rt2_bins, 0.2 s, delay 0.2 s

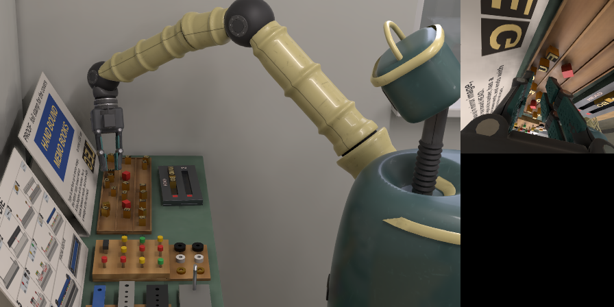R 806 -418 70, -21 42 -88, -89 -45 0, 24. Base. Camera 214 1326 997, 14 -89 -43, -98 -18 5

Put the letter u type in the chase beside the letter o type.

0 128 128 126 128 128 128 200 128 128 128
